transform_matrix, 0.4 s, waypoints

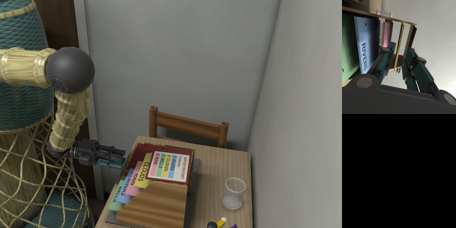R 573 -10 199, 96 27 -5, 8 -9 99, 26. Camera 1123 -710 974, -37 75 -55, 88 47 5
matrix: -0.269 0.079 0.960 0.573 0.958 -0.086 0.275 -0.010 0.104 0.993 -0.052 0.199; gripper: 0.026

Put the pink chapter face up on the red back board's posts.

matrix: -0.289 0.002 0.957 0.552 0.957 -0.005 0.289 -0.025 0.005 1.000 -0.001 0.164
